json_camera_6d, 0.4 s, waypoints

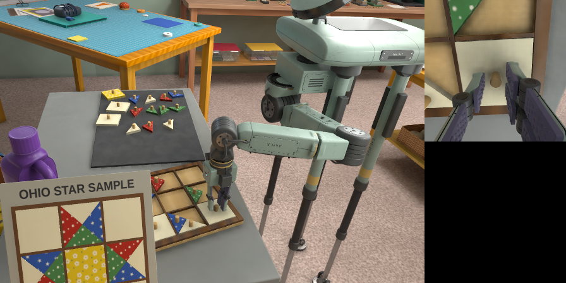R 13 185 1019, -7 84 53, 92 -15 37, 24. Base. Camera 750, 7 -84 -53
{"arm": {"position": [0.013, 0.185, 1.019], "rotation": [-0.389, -0.515, 0.764, 0.918, -0.150, 0.366], "gripper": 0.024}, "base": [0.000, 0.000, 0.000]}

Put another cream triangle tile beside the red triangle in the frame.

{"arm": {"position": [-0.005, 0.139, 1.024], "rotation": [-0.389, -0.515, 0.764, 0.918, -0.151, 0.366], "gripper": 0.024}, "base": [0.000, 0.000, 0.000]}
